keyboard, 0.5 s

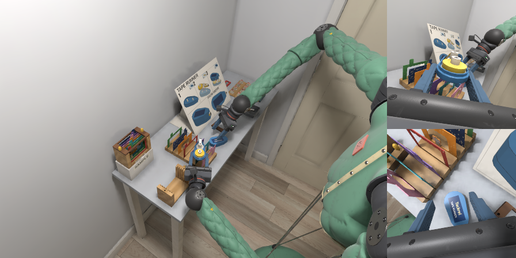R 167 958 917, -50 85 -13, -26 0 97, 69. L 65 876 692, 7 -5 100, 100 0 -7, 56. Camera 1048, 3 71 70, 100 -4 0

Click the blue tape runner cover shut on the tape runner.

R> d3 f9 w2 q3 L> x10
